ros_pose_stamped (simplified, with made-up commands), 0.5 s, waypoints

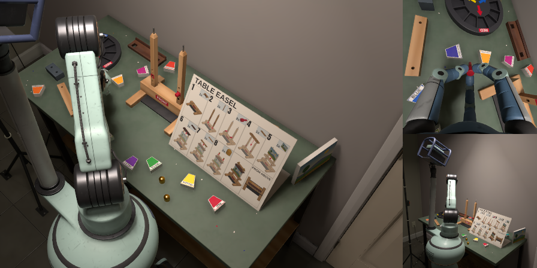R 326 466 112, 39 54 -75, 77 -64 -6, 10, tips 0 -12 147, 12 7 147, -12 7 146. Base. Camera -227 -558 1304, 43 39 -81, 67 -74 0
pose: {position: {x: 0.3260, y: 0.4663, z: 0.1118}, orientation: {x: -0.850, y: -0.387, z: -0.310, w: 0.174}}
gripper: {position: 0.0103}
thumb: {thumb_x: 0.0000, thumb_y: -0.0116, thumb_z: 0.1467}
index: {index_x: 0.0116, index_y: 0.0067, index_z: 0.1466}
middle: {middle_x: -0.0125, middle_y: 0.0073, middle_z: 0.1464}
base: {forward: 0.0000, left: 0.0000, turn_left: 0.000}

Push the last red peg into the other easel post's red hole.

pose: {position: {x: 0.3257, y: 0.4662, z: 0.1114}, orientation: {x: -0.851, y: -0.388, z: -0.309, w: 0.174}}
gripper: {position: 0.0000}
thumb: {thumb_x: 0.0000, thumb_y: -0.0033, thumb_z: 0.1426}
index: {index_x: 0.0011, index_y: 0.0008, index_z: 0.1409}
middle: {middle_x: -0.0016, middle_y: 0.0011, middle_z: 0.1406}
base: {forward: 0.0046, left: -0.0346, turn_left: 0.000}
